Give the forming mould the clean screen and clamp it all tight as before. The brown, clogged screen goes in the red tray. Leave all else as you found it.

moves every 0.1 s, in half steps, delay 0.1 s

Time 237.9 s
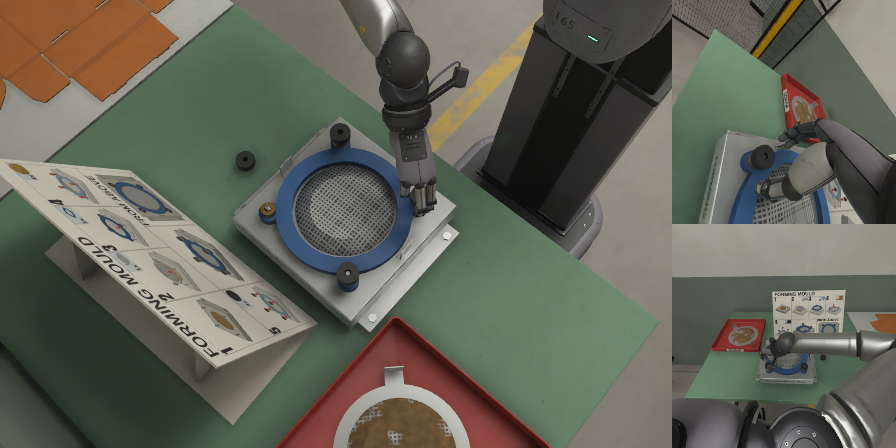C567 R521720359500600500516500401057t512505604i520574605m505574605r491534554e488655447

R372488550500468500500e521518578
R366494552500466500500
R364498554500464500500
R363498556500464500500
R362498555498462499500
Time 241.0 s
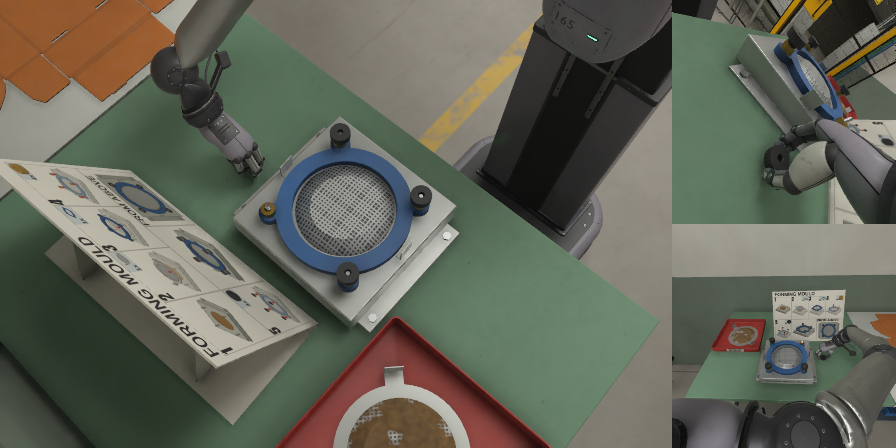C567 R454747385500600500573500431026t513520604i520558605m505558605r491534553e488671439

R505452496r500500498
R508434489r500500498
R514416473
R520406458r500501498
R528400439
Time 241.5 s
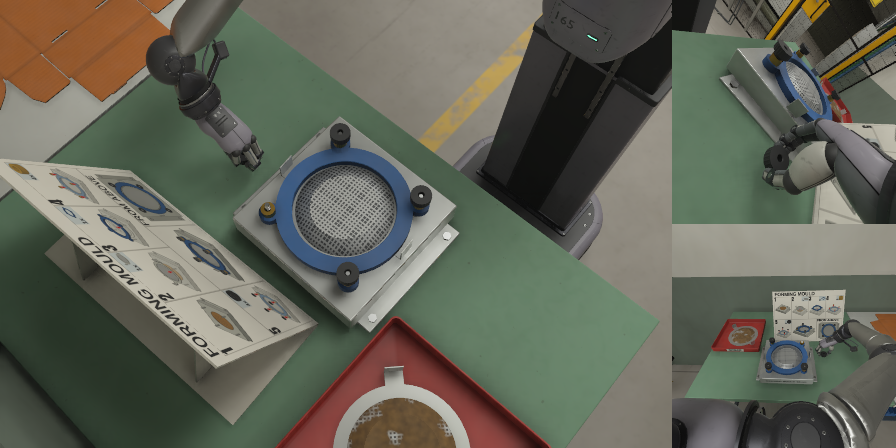C567 R454738384499600500573500431026t513519604i520558605m506558605r491534550e487667442

R534402424
R539414410r500501498
R544430399
R544458399
R542484405
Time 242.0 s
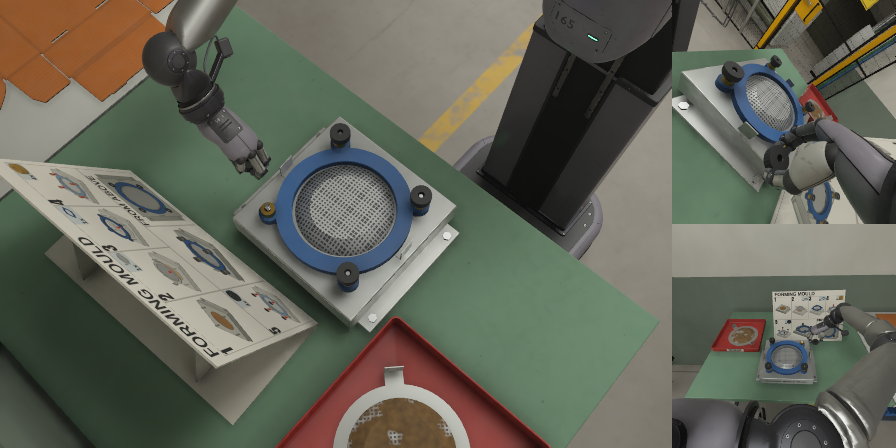C567 R460721370499600500573501431026t513519604i520558605m506557605r491535548e487659438

R532510427
R523524450
R514524473
hold
hold
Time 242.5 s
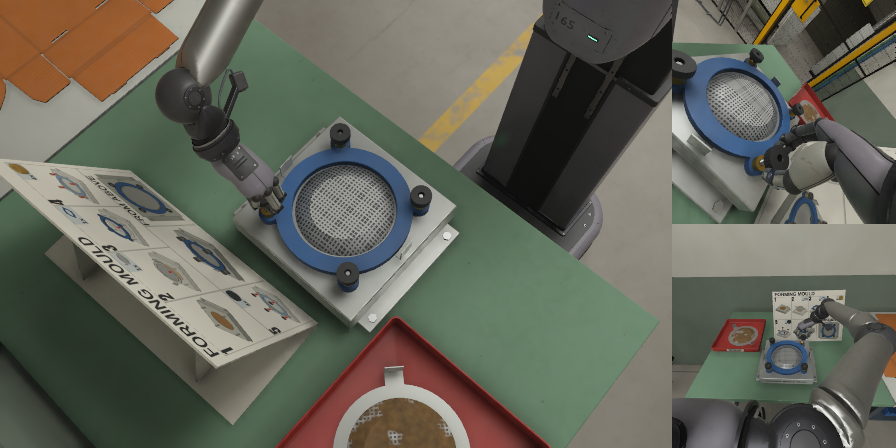C567 R466722356500600500573500431026t513519604i520558605m506557605r491536547e487659429

hold
hold
R503500500
R503504500
R503506500
R503508500
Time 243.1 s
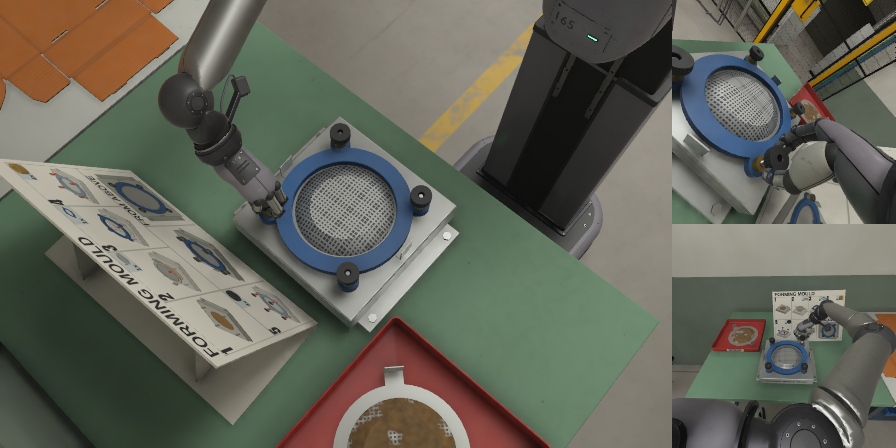C567 R466723356500600500573500431026t513519604i520558605m506557605r491536547e487660428

R503510500
R503512500
R504514501
R504512501
R503508500
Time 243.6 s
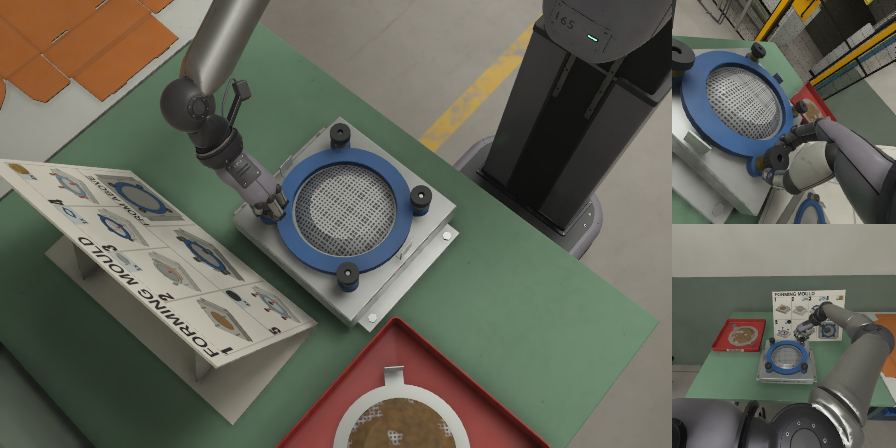C567 R466725356500600500573500431026t513519604i520558605m506557605r491536547e487661428

hold
R503500500
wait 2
Rt500511498i500495499m500495499r500501500
R503498500500498500500t500504500i500498500m500498500r500501500
R503498500500496500500t500499500i500501500m500501500r500499500
R506500499500494500500t500498500i500502500m500502500r500499500
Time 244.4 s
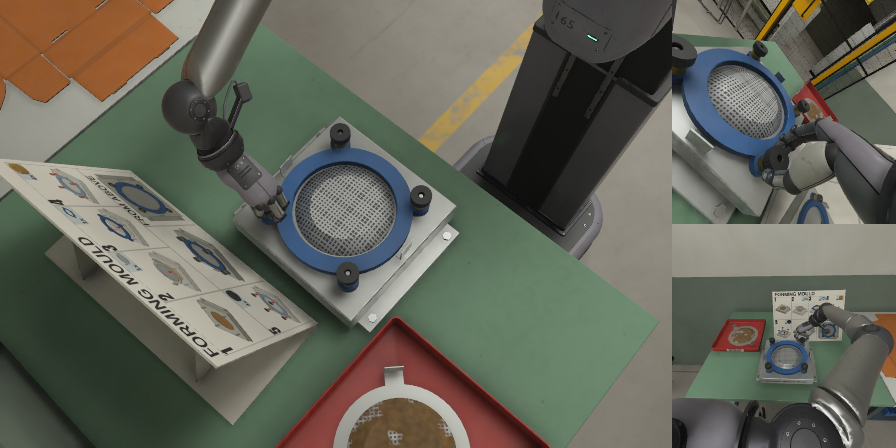C567 R466726356500600500573500432027t512518605i520558605m506558605r491536547e487661428

R524500497500498500500t500497500i500504500m500504500
R545500492500504500500t500496500i500505500m500505500e497500522
R554500486t500492500i500509500m500509500r500499504
R554498479t501495499
R543498467r500500505
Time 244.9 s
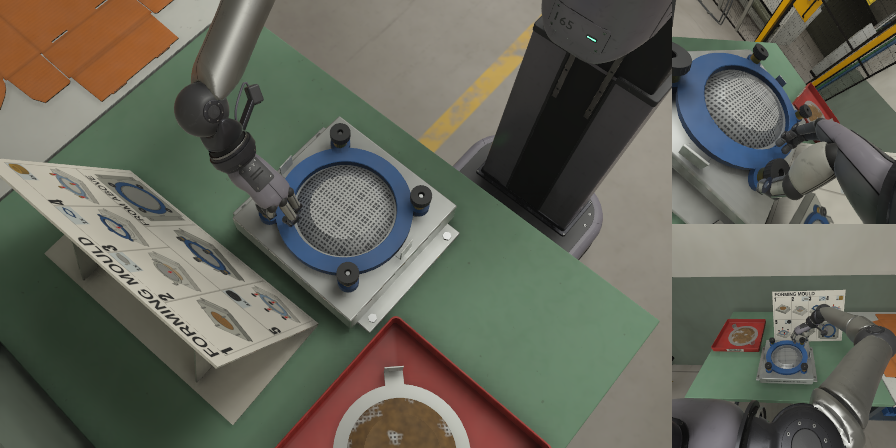C567 R471727355499600500573500431049t511504605i520565605m506565605r491535549e487661429

R529498459t502506500r500499505
R510498454t498508500
R489498456t494509500
R470498467t491509500r500500501
R457500482t489505500
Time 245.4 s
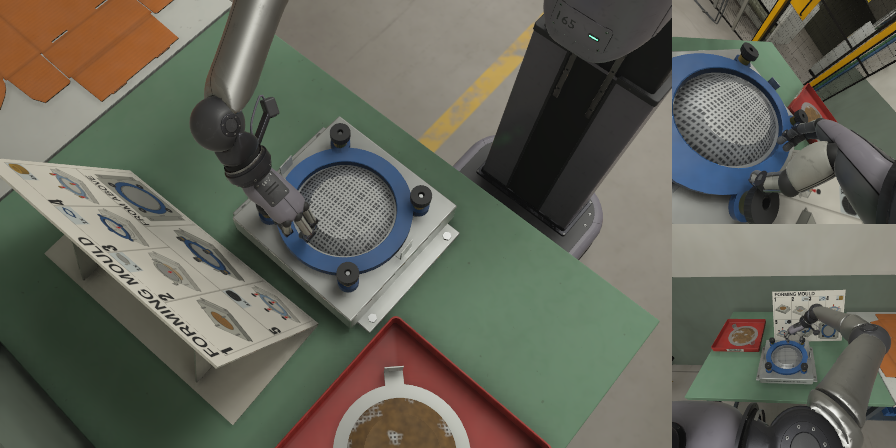C567 R475726348500600500572500431045t523511604i520568605m506568605r491533555e487661426

R452504506t487499500
R459504527t488494500
R476504542t492490500
R496502548t497488501
R519498540t501490501
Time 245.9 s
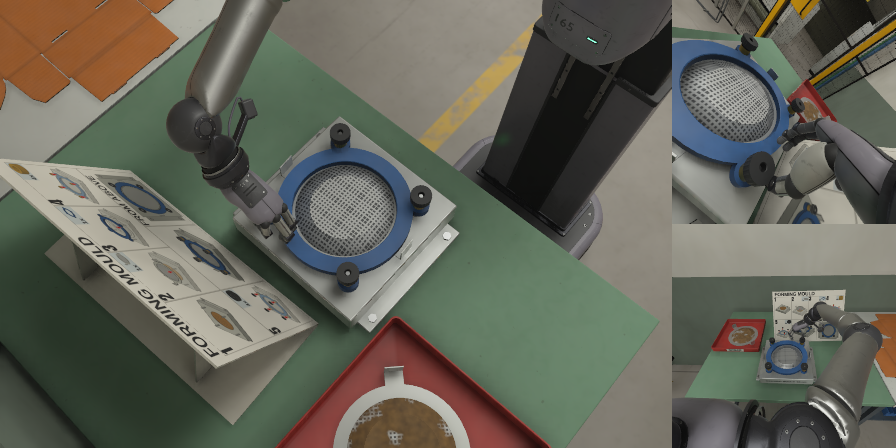C567 R468727350500600500573500431042t505514603i520568605m506568605r491534555e488662423

R535498527t505493501
R543496508t507497501
R543498491t509501501
R537498475t509506501
R528498461t507510501
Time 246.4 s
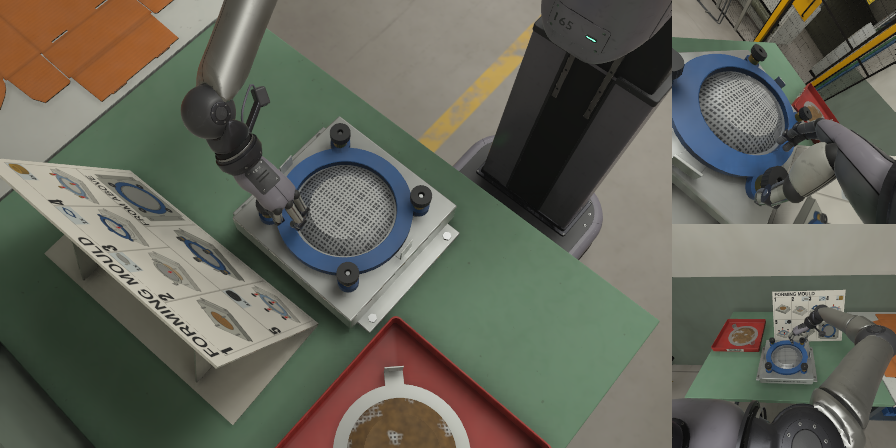C567 R473727354499600500573500431058t510498604i520568605m506568605r491534555e487661430

R509498455t503513500
R490498454t498515500
R471498468t494514500
R457500482t489510500
R455502505t487502500
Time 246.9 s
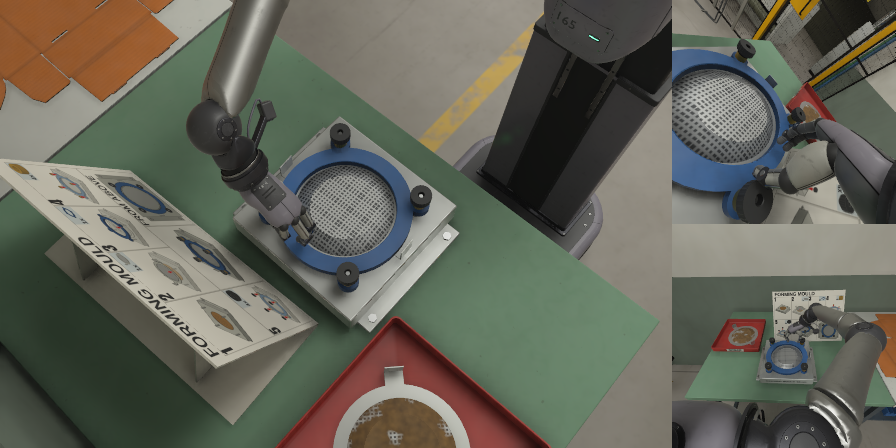C567 R474726347500600500572500431039t522517604i520568605m506568605r491534555e488661424

R458504525t488495500
R475504539t491489501
R492502546t496485501
R516502540t501485501
R533500530t506488501e494498547
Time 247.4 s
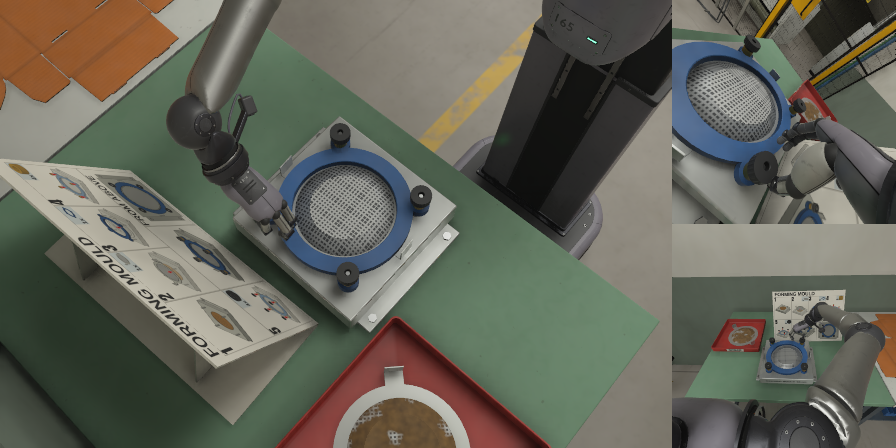C567 R468727351500600500573500431042t503514603i520568605m506568605r491534555e488662424

R542498513t509493501
R546498493t511498501
R540498474t511503501
R529498459t508507501
R509498455t502509500
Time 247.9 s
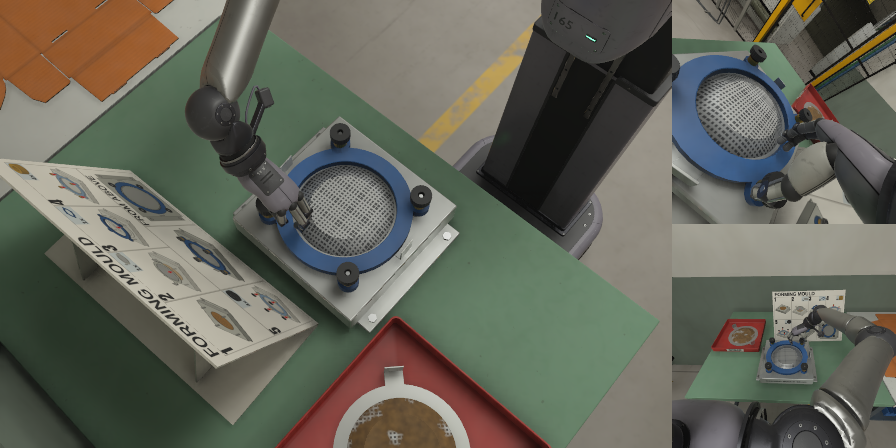C567 R474727353500600500573500431057t517499604i520568605m506568605r491534555e487661430

R489498456t497511500
R470498469t492511500
R457500482t487508500
R453502504
R457504523t488494501
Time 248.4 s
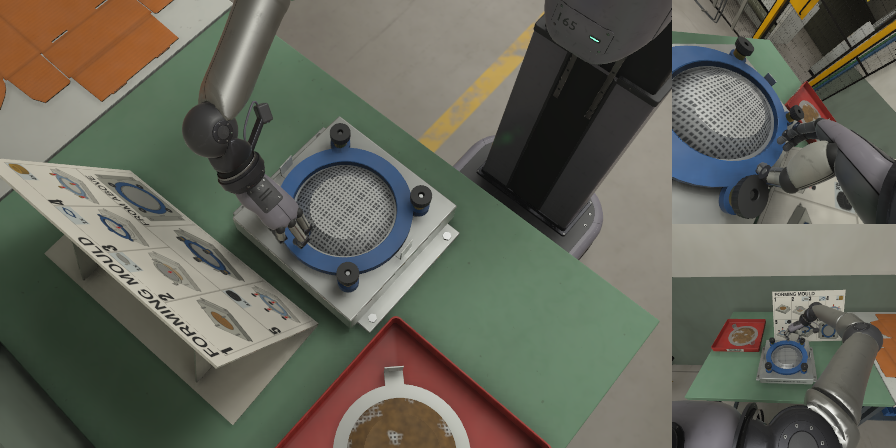C567 R473726347500600500572500431035t520521603i520568605m506568605r491534555e488662423

R474506540t490488501
R491504548t494485501
R513504544t499484501
R531500532t505487501
R544498511t508492501
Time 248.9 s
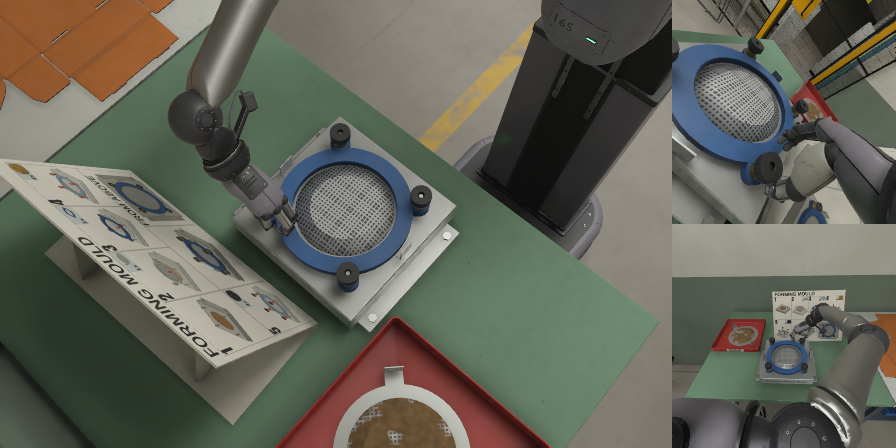C567 R469727353500600500573500431049t503507603i520568605m506568605r491534555e487662426

R546496490t508498501
R537498475t507503501
R525498461t506507501
R507498456t502511501
R490498454t498514500
